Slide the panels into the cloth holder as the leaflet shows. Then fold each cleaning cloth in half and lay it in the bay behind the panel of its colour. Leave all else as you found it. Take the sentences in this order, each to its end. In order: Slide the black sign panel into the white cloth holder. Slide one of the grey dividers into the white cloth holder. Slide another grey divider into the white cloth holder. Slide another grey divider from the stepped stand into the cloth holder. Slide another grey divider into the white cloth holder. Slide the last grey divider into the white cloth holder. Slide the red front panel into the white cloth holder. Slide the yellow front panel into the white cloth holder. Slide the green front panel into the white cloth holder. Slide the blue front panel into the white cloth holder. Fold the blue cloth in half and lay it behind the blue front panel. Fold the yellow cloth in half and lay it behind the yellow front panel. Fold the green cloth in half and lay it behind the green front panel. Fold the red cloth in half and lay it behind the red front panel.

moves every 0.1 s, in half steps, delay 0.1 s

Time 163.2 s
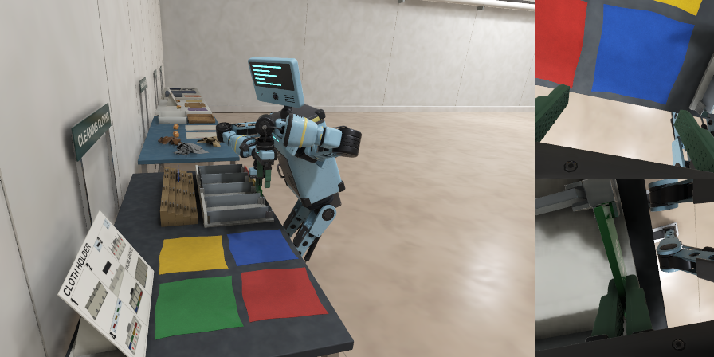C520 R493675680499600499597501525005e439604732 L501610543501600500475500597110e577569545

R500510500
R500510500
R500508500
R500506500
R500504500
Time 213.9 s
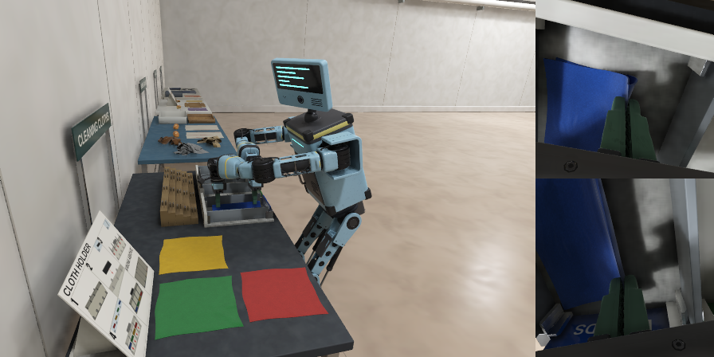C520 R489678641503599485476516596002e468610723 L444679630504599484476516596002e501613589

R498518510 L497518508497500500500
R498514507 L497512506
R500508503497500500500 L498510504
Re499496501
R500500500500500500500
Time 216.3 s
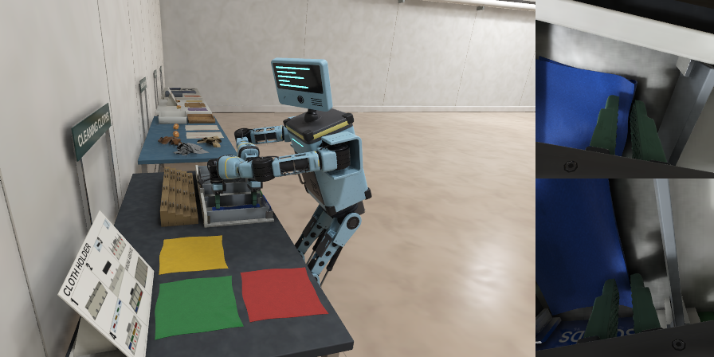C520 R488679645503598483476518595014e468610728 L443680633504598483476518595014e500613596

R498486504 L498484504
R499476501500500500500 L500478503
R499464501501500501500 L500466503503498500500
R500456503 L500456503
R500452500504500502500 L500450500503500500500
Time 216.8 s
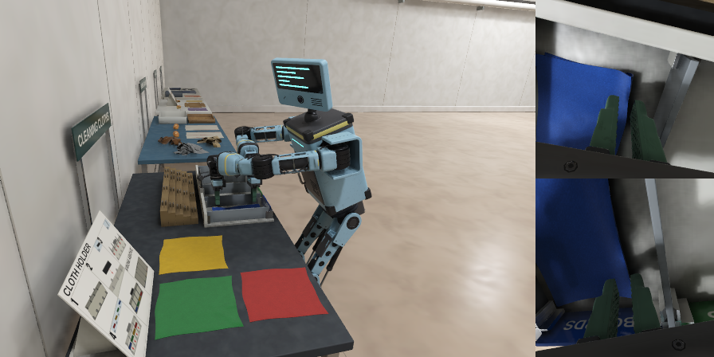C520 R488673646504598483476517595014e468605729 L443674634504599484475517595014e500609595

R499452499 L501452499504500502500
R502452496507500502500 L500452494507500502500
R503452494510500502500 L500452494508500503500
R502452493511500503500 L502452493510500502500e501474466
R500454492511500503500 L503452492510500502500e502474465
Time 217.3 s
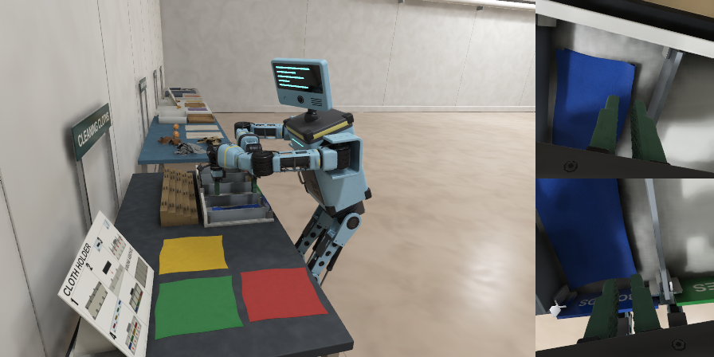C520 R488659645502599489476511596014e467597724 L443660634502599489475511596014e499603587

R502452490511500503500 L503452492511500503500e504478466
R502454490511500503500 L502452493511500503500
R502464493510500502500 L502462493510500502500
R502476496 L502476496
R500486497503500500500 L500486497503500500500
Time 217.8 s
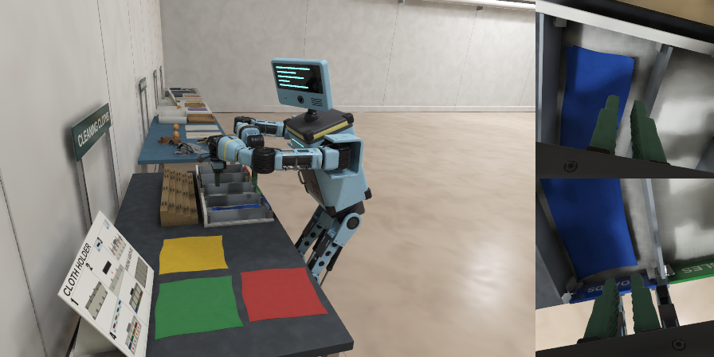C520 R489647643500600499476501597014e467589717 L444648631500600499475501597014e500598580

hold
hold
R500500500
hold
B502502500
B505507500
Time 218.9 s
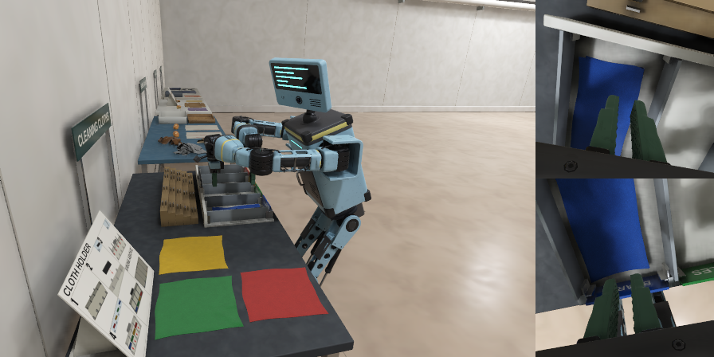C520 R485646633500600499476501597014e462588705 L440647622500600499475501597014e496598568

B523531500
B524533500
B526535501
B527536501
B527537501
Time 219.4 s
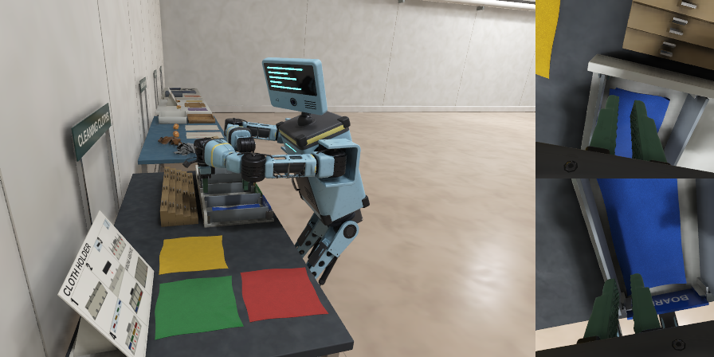C520 R477646612500600499475501597014e454588684 L432647601500600499475501597014e488598547

B527537500
B527536500
B526535500
B525533501
B523531501
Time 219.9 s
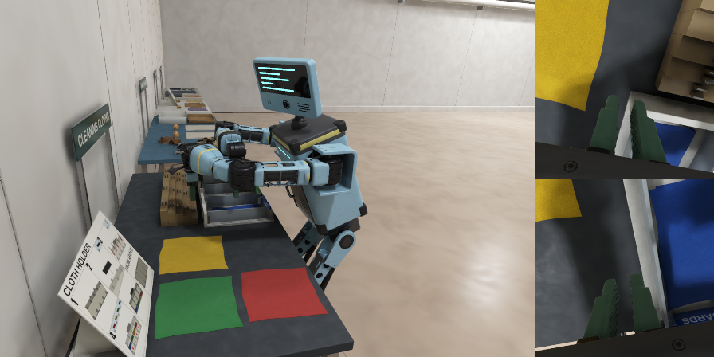C520 R467646589500600499475501597014e445588661 L423648577500600500475500597014e479598524

B521528501
B519525500
B516521500
B512517500
B509513500
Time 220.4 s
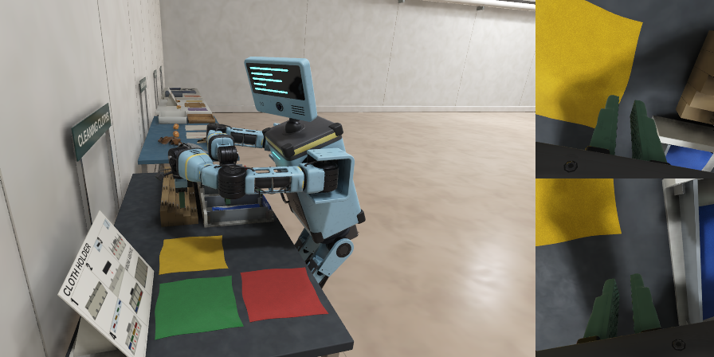C520 R461647572500600500475500597014e439588646 L416648561500600500474500597014e473598509

B506508500
hold
hold
hold
hold
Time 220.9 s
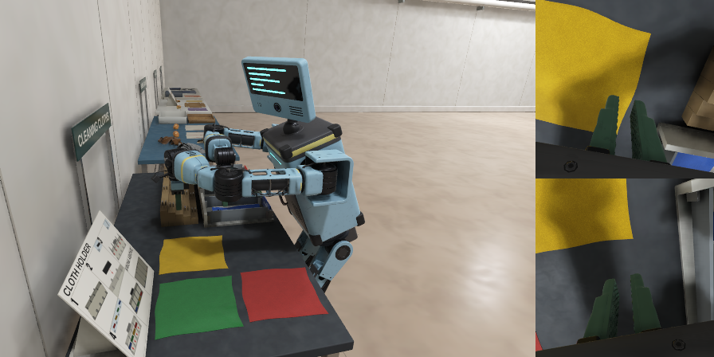C520 R460646570500600499475501597014e438588644 L415647558500600499474501597014e472598507

hold
hold
hold
hold
R499506493500500500538 L499506493500500500538
R496514484 L498514486
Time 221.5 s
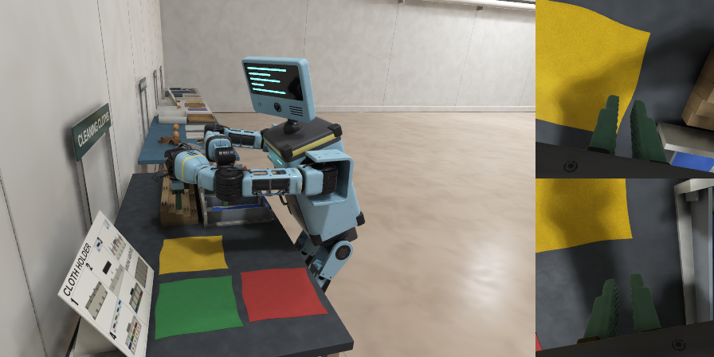C520 R460647569500600499475501597014e438589643 L415648558500600500474501597014e472598506

R494524473500502500500 L492526474500502500500
R492532463 L490532466
R491538456500502500500 L490538460500502500500
R490540454 L490542457500504500500
R490540454500502500500 L488542456
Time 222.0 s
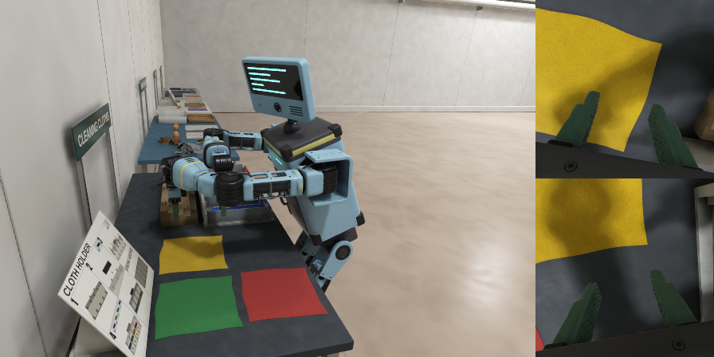C520 R458655560500600500477500597052e438594633 L413656549500600500476501597052e474603502

R488540453499504501500 L487540457500502500500
R490540454 L487540457500502500500
R490540454500502500500 L488542459499504501500
R490542457500502500500 L490544460
R491544459499502501500 L491546462500502500500
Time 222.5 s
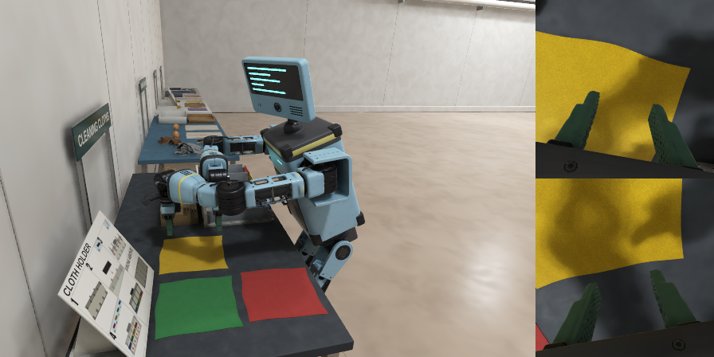C520 R455666548500600500479500598052e441601622 L409667538500600499479501598052e476609498

R494550467499502501500 L492550472
R495554477 L493554481e503520503
R496556490 L497556491e503520506
R499554496 L499552496
R499540499 L500538500
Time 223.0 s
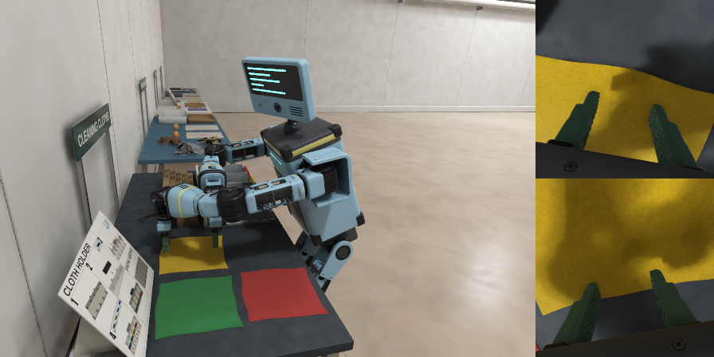C520 R453680541500600500480500598052e444610616 L408682532501600499480501598052e476615499

R501526499 L500526500
R500512500 L500512500
hold
hold
hold
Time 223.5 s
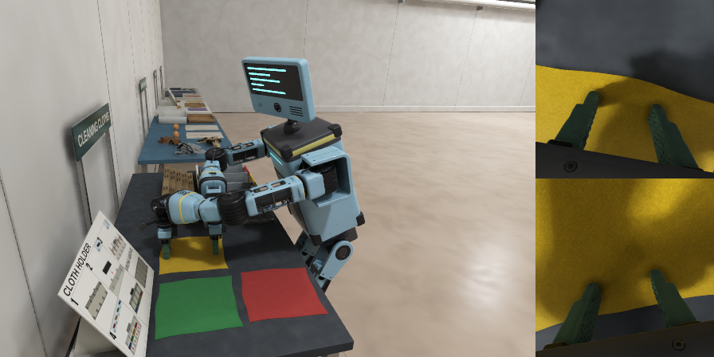C520 R453685541500600499480500598052e445612616 L408686532500600499480501598052e477617500

R500502500
R500504500 L500504500
R500506500 L500506500
R500506500 L500508500
R500506500 L500508500
hold
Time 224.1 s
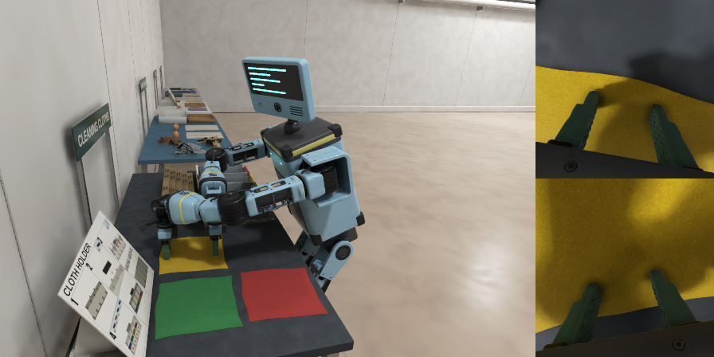C520 R453686541499600499480501598052e445612615 L408687532500600500480500598052e477618501

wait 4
R500506500500500500497 L500508500500502500497
R500506500500500500508 L500506500
R500506500500500500497 L500506500500500500497
hold
R500504500500500500497 L500506500499500499497
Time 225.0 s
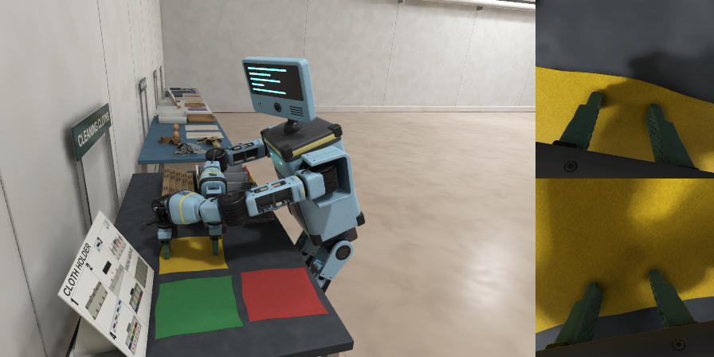C520 R453686541499600499480500598048e445612615 L408687532499600500480500598047e477618500

hold
R500506500500500500497 L501506499500500500497
hold
R500506500500500500497 L500508497500500500497
hold
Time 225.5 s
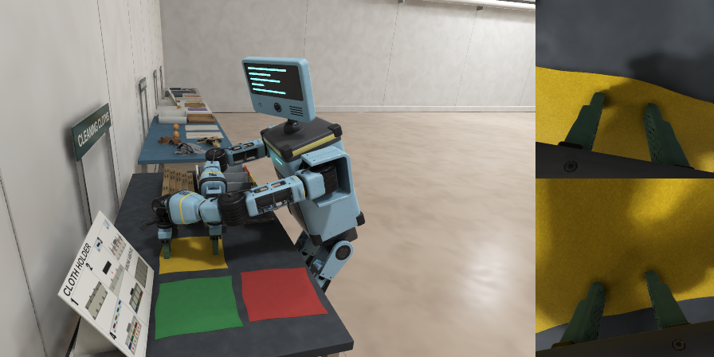C520 R453686541499600499480500598041e445612615 L408687532499600500480500598039e477618500

R500504500500500500497 L501508499500500497497
R500506500
R500506500500500500497 L501506499500500500497
hold
R500506500500500500497 L500508500499500499497
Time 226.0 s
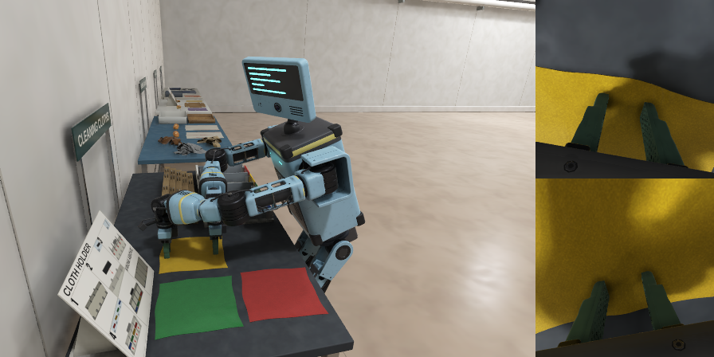C520 R453686541499600499480501598036e445612615 L408687532499600500480500598034e477618500

hold
R500506500500500500497 L500508500500500500497
hold
R500506500501500499497 L500506497500500500497
hold
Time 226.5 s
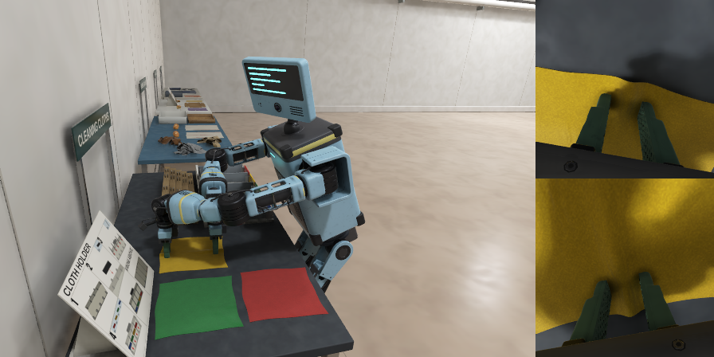C520 R453686541499600499480500598028e445612615 L408687532499600500480500598027e477618500

R501506501500500500497 L501508499500500497497
hold
R501506501500500500497 L501508499500500500497
hold
R500506500500500500497 L501508499500498500497
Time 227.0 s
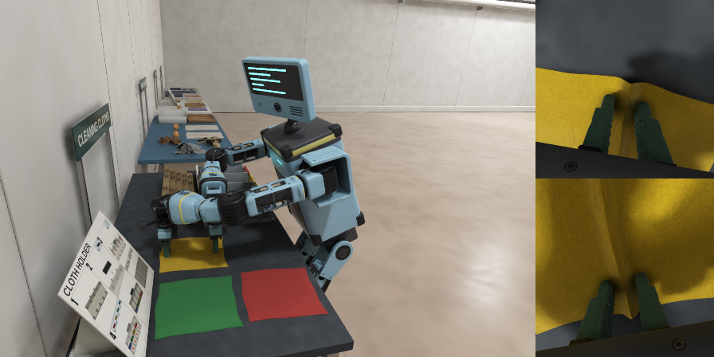C520 R453686541499600499480501598023e445612615 L408687532500600500480500598022e477618500

hold
R500506500501500499497 L500506500499500499497
L500508500
R500506500500500500497 L500508500501500499497
hold
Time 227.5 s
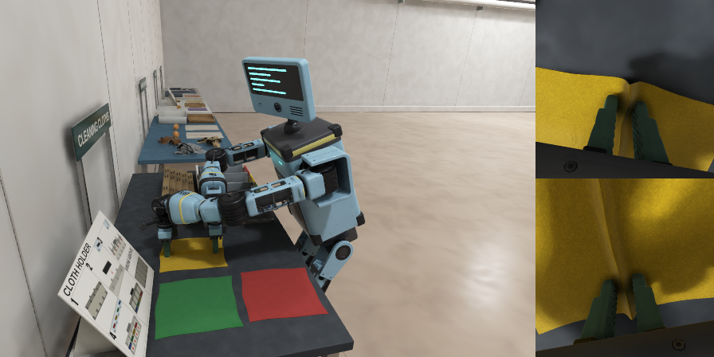C520 R453686541500600500480500598016e445612615 L408687532500600499480501598014e477618501

R500506503500500500497 L500508497500500500497
hold
R500506500500500500497 L501506499499500499497
hold
R500506500500500500497 L500508500500500500497
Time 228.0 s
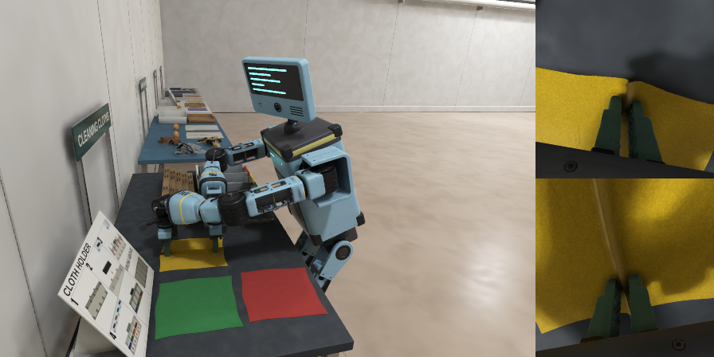C520 R453686541499600499480501598011e445612615 L408687532500600499480501598009e477618500

hold
R500506500500500500497
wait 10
L500506497
hold
L500508497
hold
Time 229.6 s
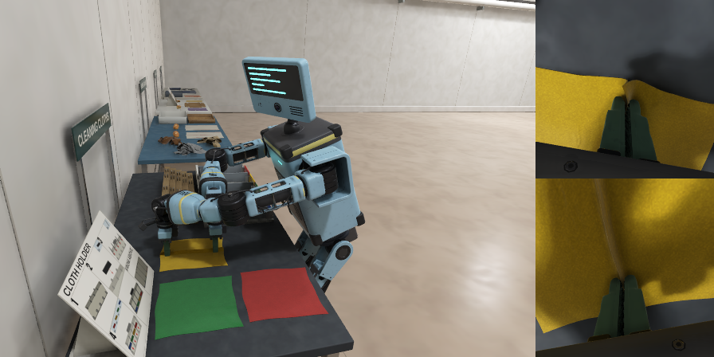C520 R453686541499600499480501598002e445612615 L408687532500600500480500598003e477618500

hold
R500508500
hold
R500506500
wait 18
R500508500
hold
hold
R500506500 L500506497499500499497
hold
R500504500
L500506497500500500504
hold
hold
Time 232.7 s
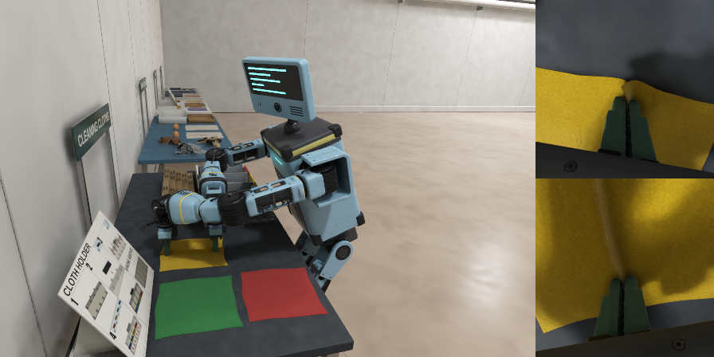C520 R453686541499600499480501598002e445612615 L408687532500600500480500598002e477618500

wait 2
R500500500 L500502497
R500494500 L500496497
R500482500 L499482499
R500470500 L500470500
R501462501 L501462501
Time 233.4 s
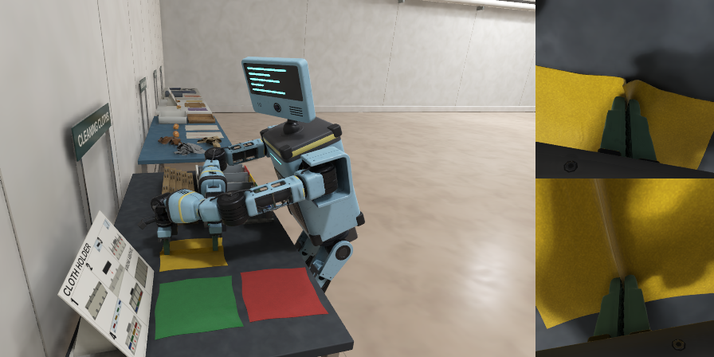C520 R453682541499600499480501598002e444610616 L408683532500600499480501598002e477616499

R500458500 L500458500
R499456501 L499456499
R499456501501500499500 L500458500
R500456500 L501458501
R500456500 L501456501
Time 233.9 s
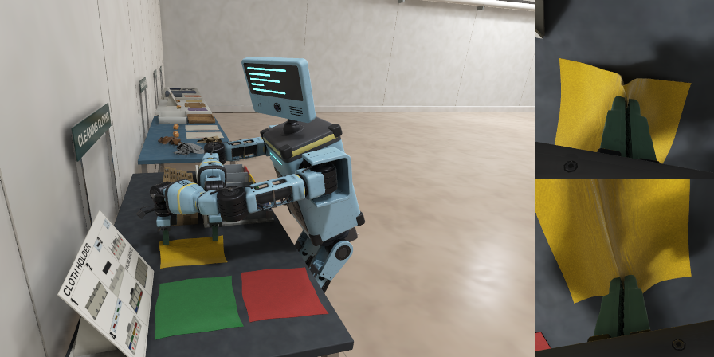C520 R453670541500600499480500598002e443604617 L408672532500600499480501598002e476611497

R500456500 L500458500
R500456500 L500456500e497472497
R500456500 L500458500e497472497
R503456500 L500456500
R506460503 L504460502
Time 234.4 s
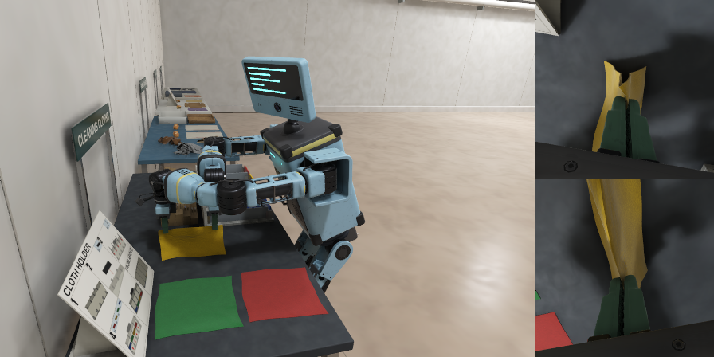C520 R453658541500600500480500598002e442597617 L408660532500600499480501598002e476604496

R510458504 L508456503
R514460506500498500500 L515460505501498499500
R520462509 L520462506
R522464512501498499500 L524466508500498500500
R525468515501496499500 L527468508500496500500
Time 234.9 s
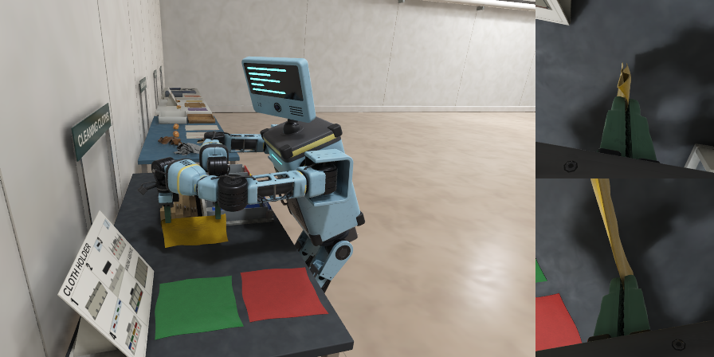C520 R458646544500600500478500598002e442591619 L413648533500600499478501598002e477600492

R528470515 L528468509
R528470515500498500500 L530470508501496499500
R527474513500496500500 L527474508e506482486
R524478511 L522478506499498499500
R515484507501498499500 L517484506499498499500
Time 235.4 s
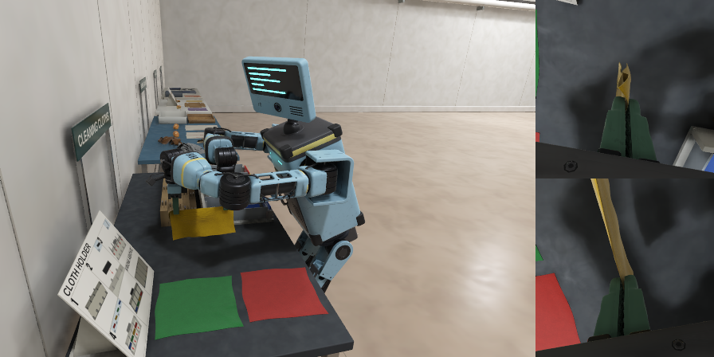C520 R465639547500600499476501597002e442587621 L420641535500600499476501597002e479596487

R510490504 L510492504500498500500
L504496502
hold
hold
hold
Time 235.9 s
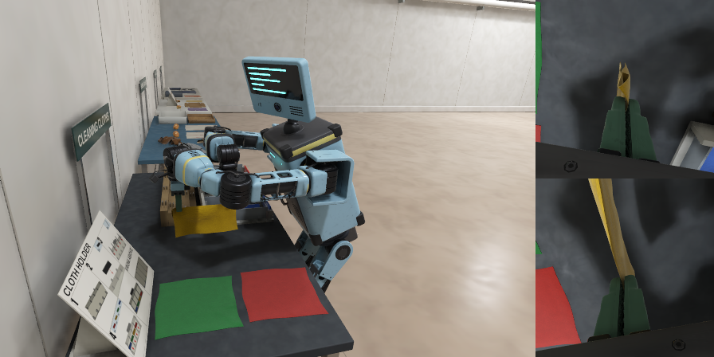C520 R466638548500600500475500597002e442586621 L421640536500600499475501597002e479596487

hold
hold
hold
B499499500
B497496500
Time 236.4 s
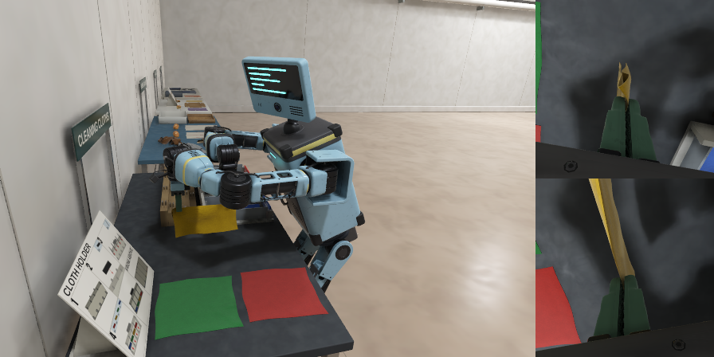C520 R466638548500600500475500597002e442586621 L421640536500600500475501597002e479596487

B493492500
B489486500
B485481500
B481477500
B478474499
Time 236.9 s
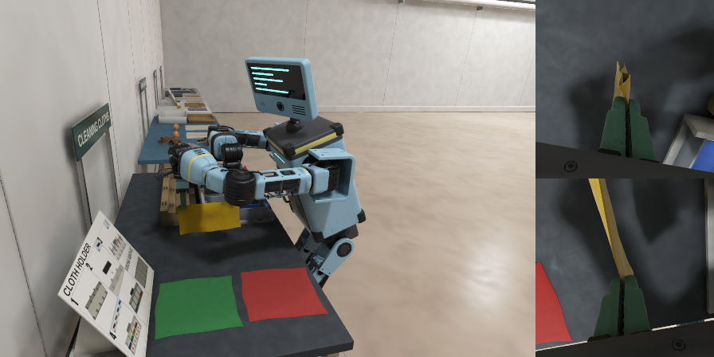C520 R471638559501600500475500597002e446586630 L426640547501600500475501597002e484596497

B475470499
B473467500
B472465500
B471464500
B470464499
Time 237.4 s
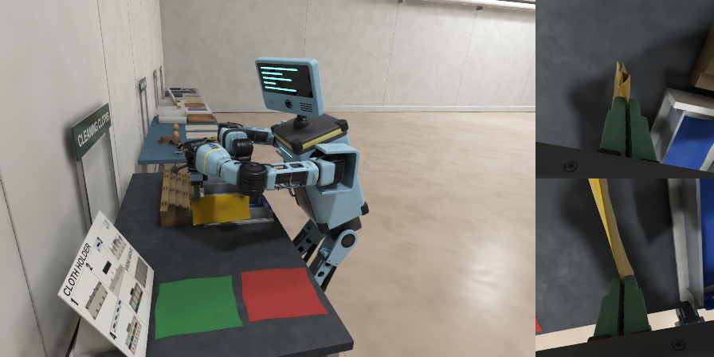C520 R480638579500600500476500597002e456586652 L435640567500600499475501597002e493596518

B470464499
B470464500
B472466500
B474468500
B476471499
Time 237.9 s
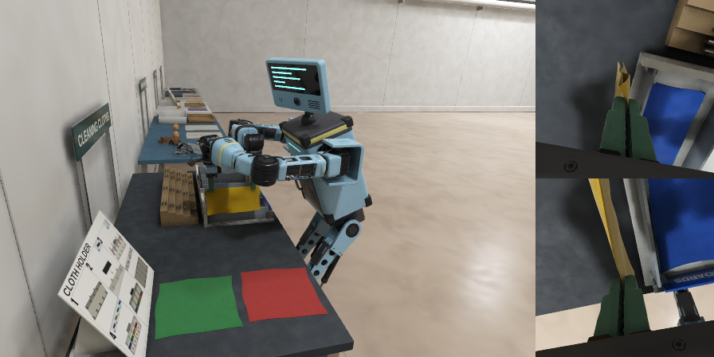C520 R490638602500600500476500597002e466586675 L445640590500600499475501597002e503596541

B479474499
B482478500
L499500499 B485483500
B489487500
B494492500
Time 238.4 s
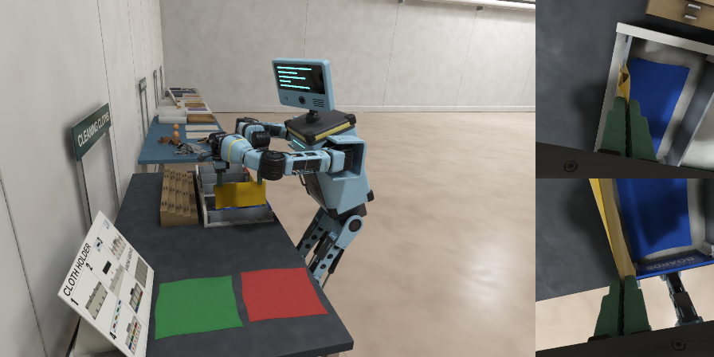C520 R496638615500600500476500597002e473586688 L451639604500600499475501597002e509596554

hold
B500498500
B500495500
B499491500
B499488500
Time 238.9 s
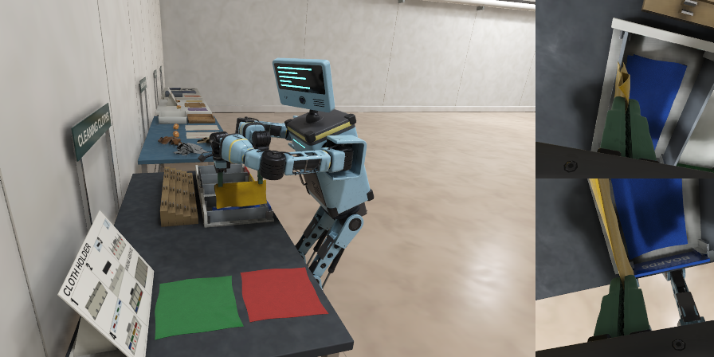C520 R496638617500600500476500597002e473586691 L451640606500600500475500597002e509596557

B500485500
B500482500
B500479500
B500476500
B500473500
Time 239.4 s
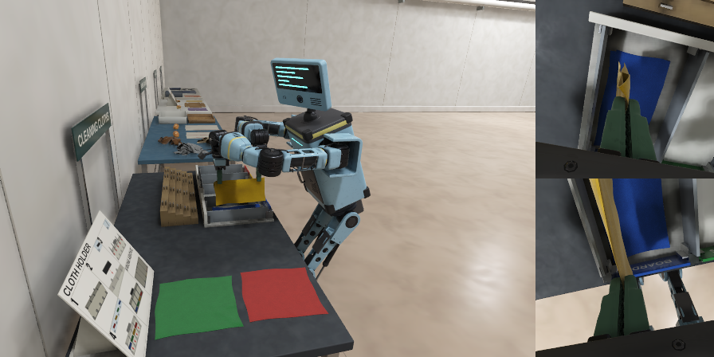C520 R494638628500600500476500597002e470586701 L448640616500600500475501597002e507596567

B500471500
B500469500
B500467500
B500465500
B500464500
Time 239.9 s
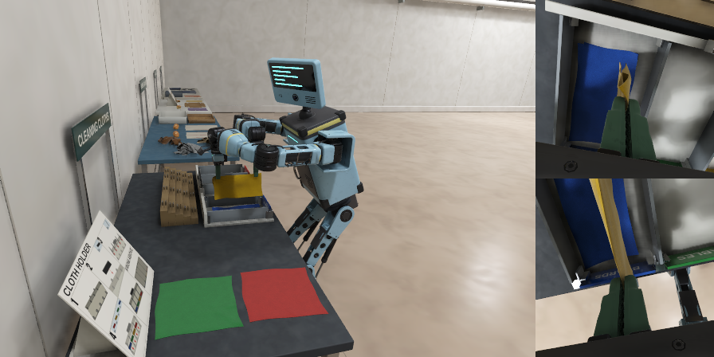C520 R489638645500600500476500597002e465586718 L444640633500600500475501597002e502596584

B500463500
B500462499
B500461499
B500461500
B500462500
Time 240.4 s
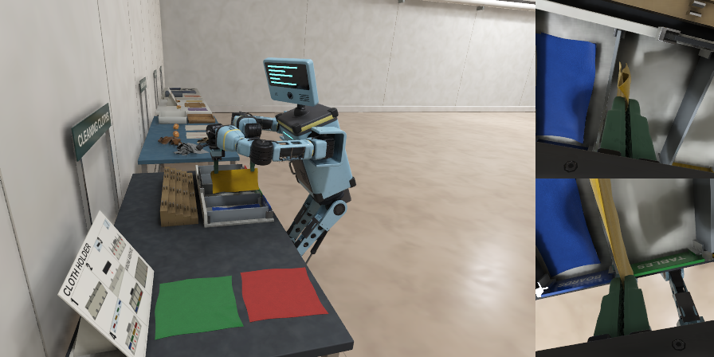C520 R484638665500600500476500597002e460586738 L438640654500600499475501597002e497596604

B500462500
B500462500
B500464500
B500465500
B500467500
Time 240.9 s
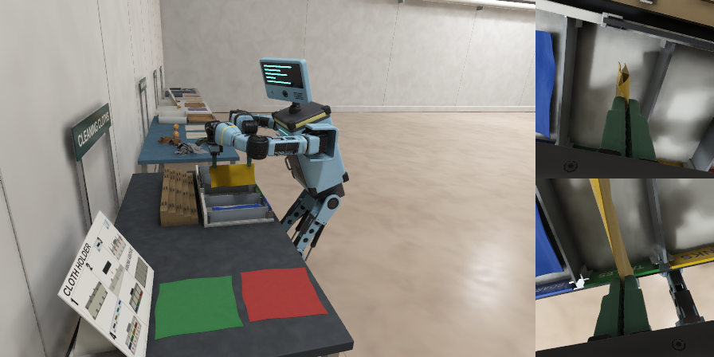C520 R478638687500600500476500597002e455586758 L433640675500600499475501597002e491596624

B500469500
B500471500
B500473500
B500475500
B500478500
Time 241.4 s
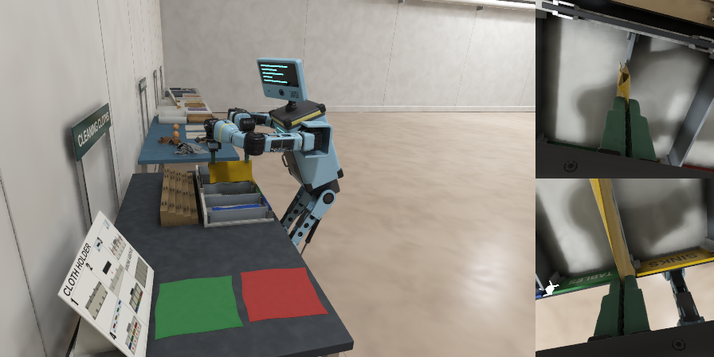C520 R474638700500600500476500597002e451586773 L429640688500600499475501597002e487596639

B500482500
B500485500
B500488500
B500491500
B500494500
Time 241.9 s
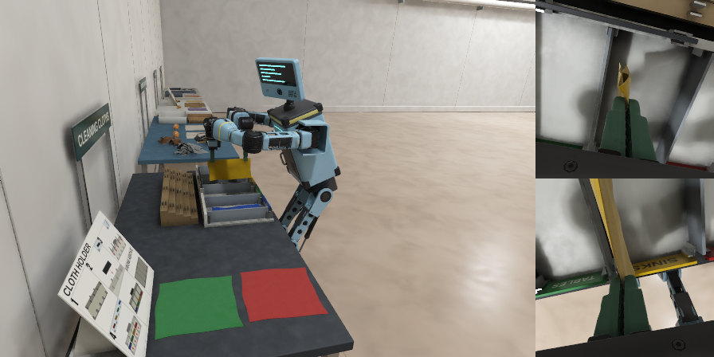C520 R472638708500600500476500597002e449586781 L427640696500600499475501597002e485596647

hold
hold
hold
hold
hold
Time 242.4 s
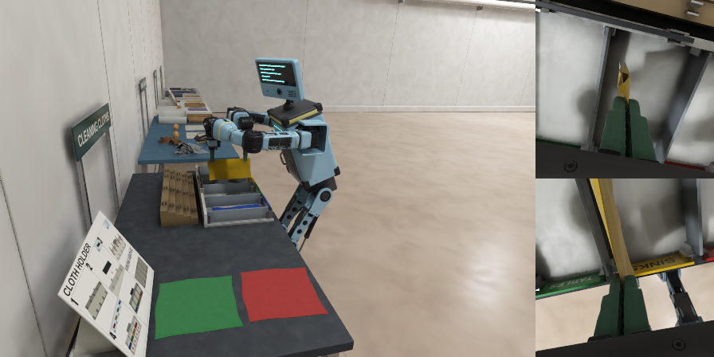C520 R472638708500600500476500597002e449586781 L427640696500600500475501597002e485596647

hold
hold
hold
hold
R500502500 L500502500
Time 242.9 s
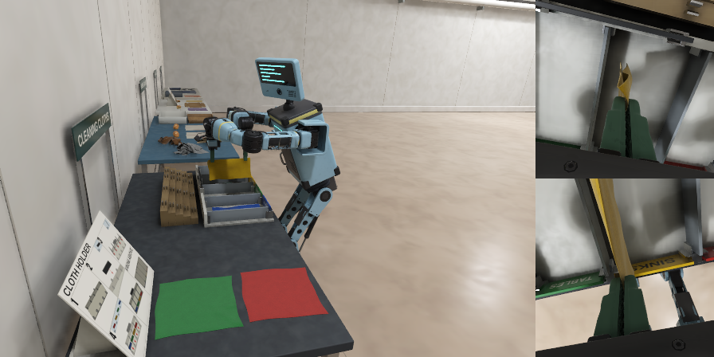C520 R472638708500600500476500597002e449586781 L427640696500600499475501597002e485596647

R500506497 L500506497
R500514494 L500514494
R502520493 L500520492
R500524492 L502522490
R500526492499498501500 L502524490
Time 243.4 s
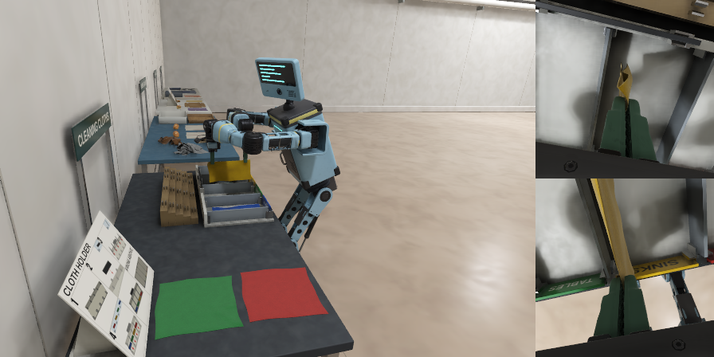C520 R472642707500600500476500597002e449588780 L427643695500600499475501597002e486598646

R502526490 L502528490
R502526490 L502528490
R502528490 L500526489
R502528490 L500526489
R503526489 L502526490
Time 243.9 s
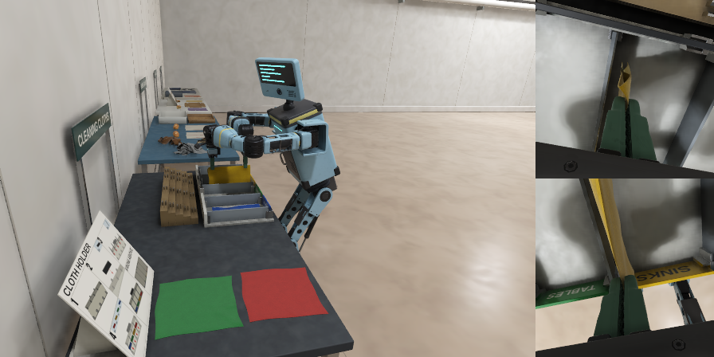C520 R473650703500600500475500597002e449593777 L428652692501600500475501597002e487602644

R502526490 L502526490
R503528494 L502528493
R503528497 L501528499
R500524506497500500500 L498524507499500501500
R497520517496500498500 L495520515497500500500
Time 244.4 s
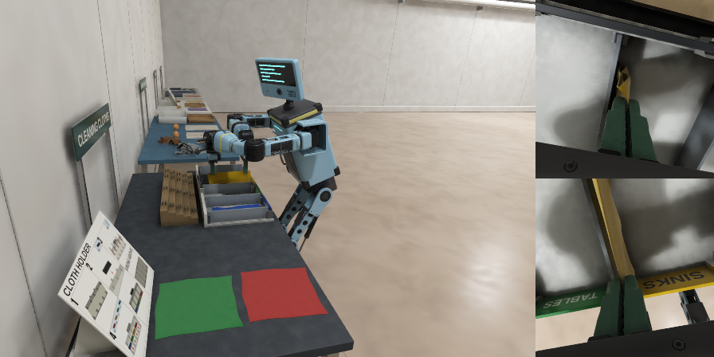C520 R473657703500600499475501597002e450597776 L428658691500600499475501597002e488606643

R494516522496500498500 L494516522496500498500
R492514524496500498500 L494512525494500500500
R494512525496500498500 L494512525494500500500
R495512524496500498500 L492514524e487498527
R494514522496500498500 L492514524497500500500
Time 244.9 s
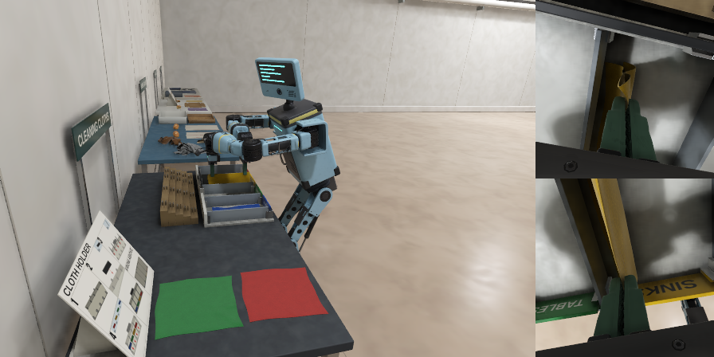C520 R471661709501600495475505597002e447599785 L426662698501600495476505597002e484607650

R494516522496500498500 L494514522496500498500
R495516524 L494518522496500498500
R494516522497500500500 L492516521
R494516522496500498500 L494516520497500500500
R495518521 L495518521497500500500
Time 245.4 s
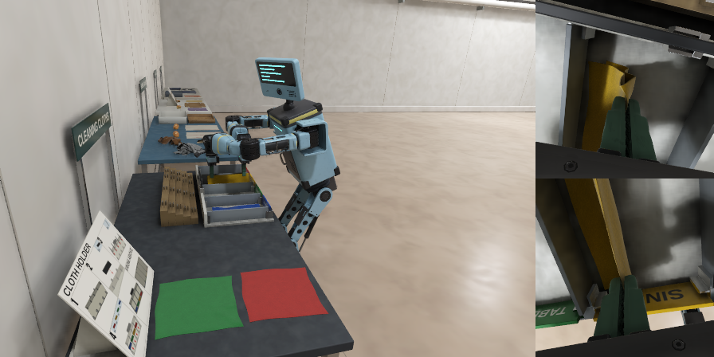C520 R469666716502600491476509597002e445602793 L424667704502600492476509597002e482608658

R495518521497500500500 L494518522497500500500
R495518521496500498500 L494518522496500498500
R495518521 L494518520
R495520521499500499500 L495520518496500501500
R495520518496500498500 L495522518496500501500
